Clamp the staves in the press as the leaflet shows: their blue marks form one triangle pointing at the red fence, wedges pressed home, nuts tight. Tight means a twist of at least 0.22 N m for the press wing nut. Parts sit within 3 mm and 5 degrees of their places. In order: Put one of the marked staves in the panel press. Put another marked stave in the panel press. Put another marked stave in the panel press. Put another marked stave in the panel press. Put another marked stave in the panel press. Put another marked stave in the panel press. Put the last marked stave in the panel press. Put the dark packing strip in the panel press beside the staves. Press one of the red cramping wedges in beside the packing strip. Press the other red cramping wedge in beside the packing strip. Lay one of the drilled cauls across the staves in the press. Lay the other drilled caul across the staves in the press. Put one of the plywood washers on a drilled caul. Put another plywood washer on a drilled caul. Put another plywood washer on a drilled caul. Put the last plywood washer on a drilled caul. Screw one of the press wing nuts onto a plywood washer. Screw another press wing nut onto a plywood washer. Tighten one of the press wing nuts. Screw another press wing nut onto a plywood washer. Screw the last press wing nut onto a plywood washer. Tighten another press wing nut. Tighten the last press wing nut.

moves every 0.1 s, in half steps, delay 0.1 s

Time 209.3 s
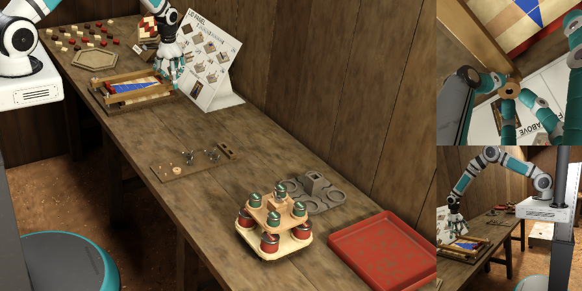C534 R465732715508600504586491551022t500481646i590470645m512516647r489514646l410471644e410601655

hold
hold
R499510496
R499520496
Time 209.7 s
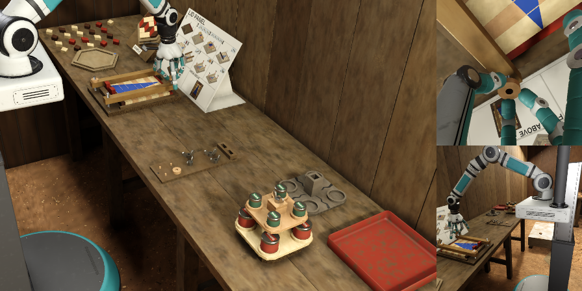C534 R465732715508600504586491551022t500481646i590470645m512516647r489514646l410471644e410601655

R499522496498498500500
R500516498
R498508498500500500500
hold
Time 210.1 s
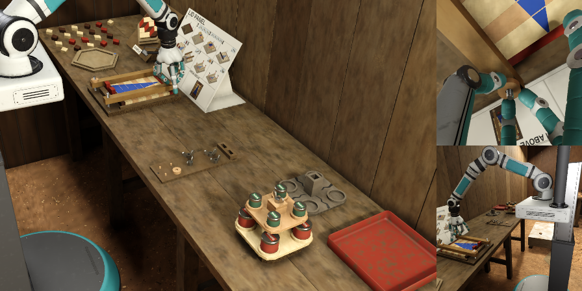C534 R465737715508600503585492551022t500481646i590470645m512516647r489514646l410471644e411604657

hold
hold
Rt500503499m498497499r501498499
Rt500500501m500499500r500499500
Rt500499500m500501500r500501500
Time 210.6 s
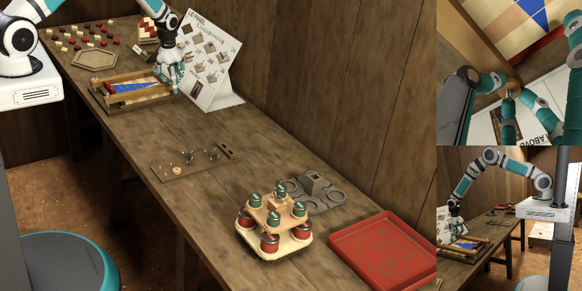C534 R465737715508600503586492551023t500480646i590470645m512516648r488514646l410471644e411604657

Rm500501500r500501500
Rt500499499m501501499r499501499
Rt500498500r499501500
Rt500495500m502503500r498503500
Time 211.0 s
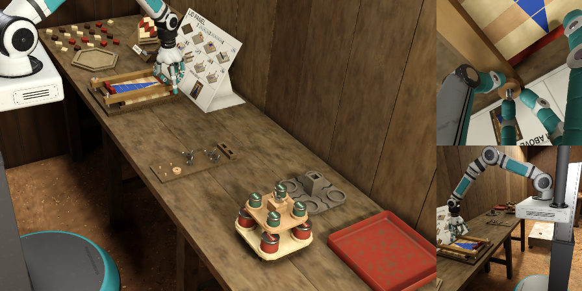C534 R465737715508600503586492551025t500479646i590470645m513517648r487516646l410471644e411604657

Rm502502500
Rt500496500
Rt500497500
hold
hold
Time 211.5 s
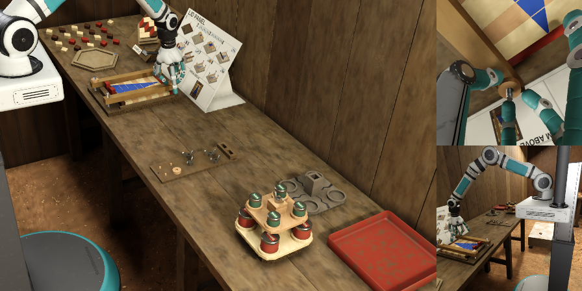C534 R465737715508600503586492551033t500474645i590470645m515519647r486518646l410471644e411604657

hold
R495476493t500498501i506498497m502503500r499502500l493498497
R483456487t500497501i513496492l486495492
R456444472500506500500t500500501i513496492m501502499r499503500l484495490
R435450452500514500500i513496491l487496491
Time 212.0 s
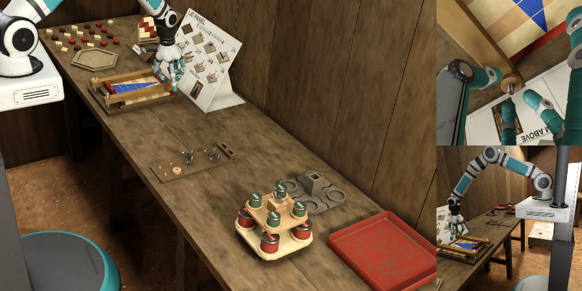C534 R464732714508600503586491551036t500472646i596469642m516521647r485519646l404469642e409600655

R456466423500524500500i511497491l490497492
R494486395498532502500i508498493l493498494
R516500383499538504500i505498495
R518504384500542502500
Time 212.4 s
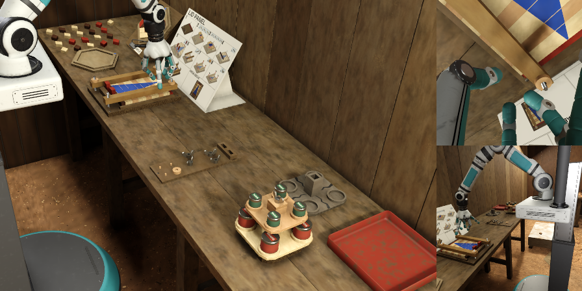C534 R456725696508600502594492533037t500473647i610464631m516522646r485521646l389464631e405586644

R515506387500546502500
R515508387498546502500
R515510389498548502500i501500500
R515510389500550502500
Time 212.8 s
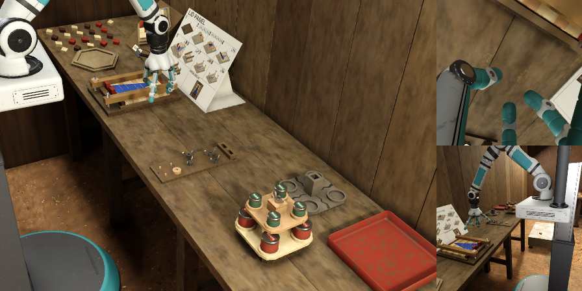C534 R459727675507600500600493504037t500473647i612463629m516522646r484521646l388464630e408582636

R515508391501552504500
R515508391501552504500
R515510391500552502500
R515510391500552502500
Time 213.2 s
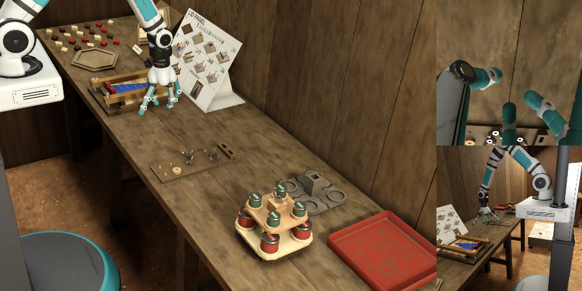C534 R462729651504600499594496466037t500473647i613463629m516522646r484521646l388464630e412580626

R513510391500552502500
R515508391500550502500
R515508389500548500500
R515510387500546500500
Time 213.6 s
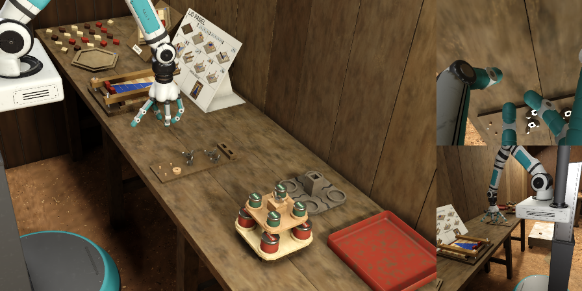C534 R466732628501600499574498433037t500473647i613463629m516522646r484521646l388464630e417580614

R515510387500544502500
R515510387500542502500
R515510389500536500500
R512510396500530500500
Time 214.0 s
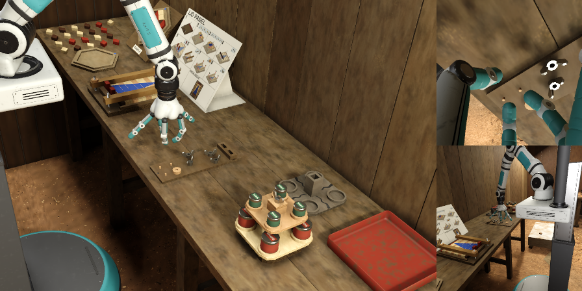C534 R469734604500600500548500412037t500473647i613463629m516522646r484521646l388464630e421582601

R510508418500522500500
R507504444500514498500
R502500471
hold
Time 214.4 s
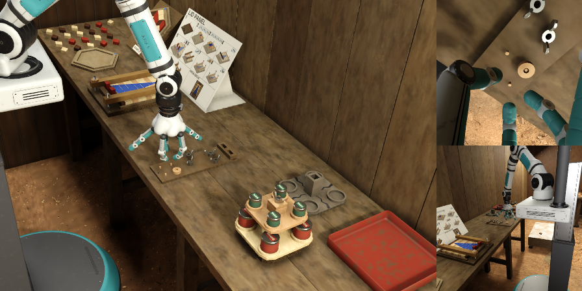C534 R472736586500600501532501405037t500473647i613463629m516522646r484521646l388464630e423584591

hold
R498498502500500500500
hold
hold
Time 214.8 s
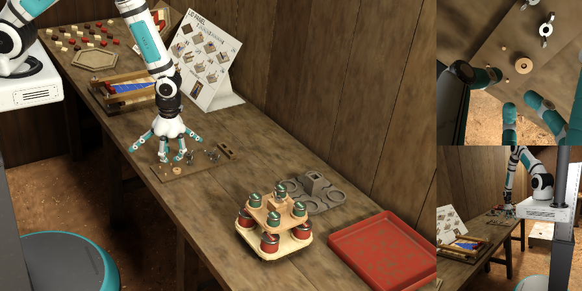C534 R472736585500600500531500405037t500473647i613463629m516522646r484521646l388464630e423584590

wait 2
R496498501
R496500503
hold
R498498500
hold
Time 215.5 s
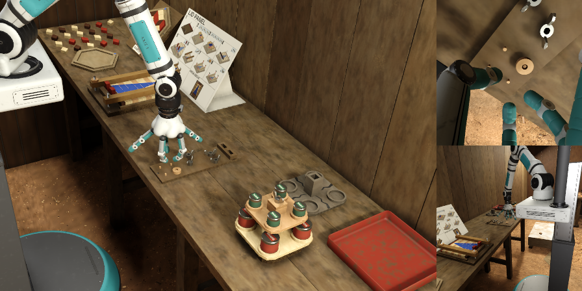C534 R472736585500600500531500405037t500473647i613463629m516522646r484521646l388464630e423584590

hold
R512516500
R526536499
R531548500
R522550500
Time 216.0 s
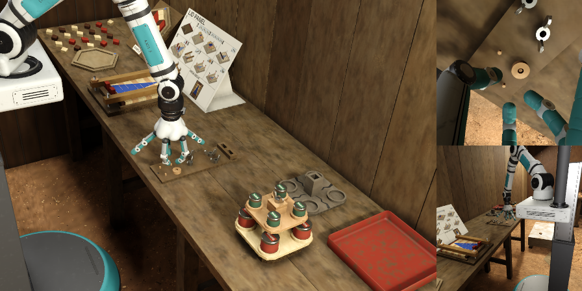C534 R475740585500600500531500405037t500473647i613463629m516522646r484521646l388464630e426588590

R512542500
R504530499
R500514498
hold
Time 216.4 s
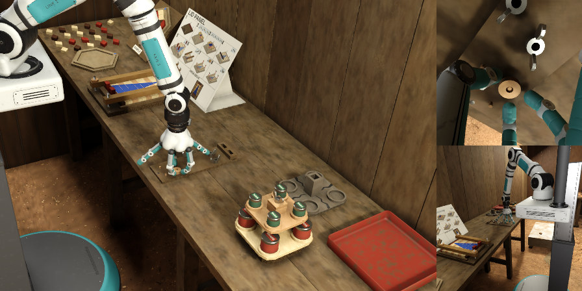C534 R478750585500600500531500405037t500473647i613463629m516522646r484521646l388464630e432596590

hold
R498500500
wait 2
Rt500503500m498498500r501498500
Rt500505500m497497500r502497500
Rm497497500
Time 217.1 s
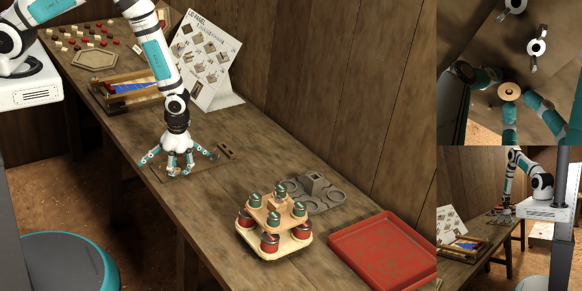C534 R478750585500600500531500405035t500475647i613463629m515521646r485521646l388464630e432596590

Rt500505500m497496500r503497500
Rt500505500m498496500r503497500
Rt500505500m498496500r502497500
Rt500505500m497496500r502496500
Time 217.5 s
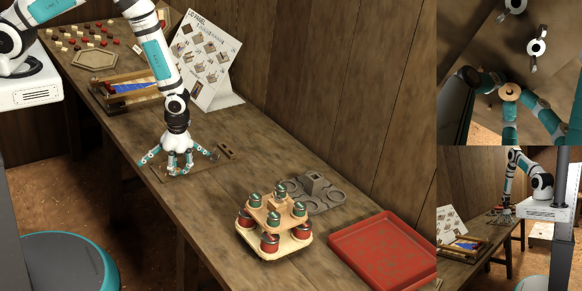C534 R478750585500600500531500405025t500481647i613463629m512517647r488518646l388464630e432596590

Rt500502499m499499499r501499499
Rt500505497i498501502m497496498r503496498l502501502
Rt500508495i495502505m496494496r504494496l506502505
R496488501i494502505m495494496
R494464503t500509496i494502505m495493496r505493496l506502505
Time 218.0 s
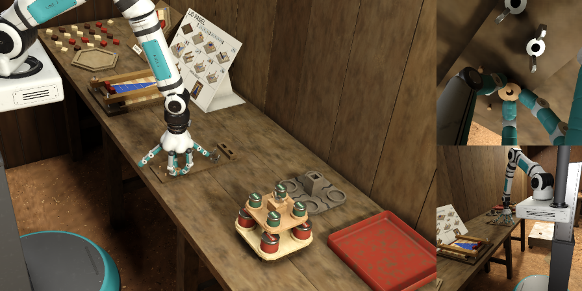C534 R478749585500600500531500405023t500482646i610464632m512516647r488517646l391465633e432596590

R487436515500496500500i494502505l506502505
R474416534500490500500i494502505r505494497l506502505
R458414555500482500500i494502505l506502504
R445428572500470500500l506502504
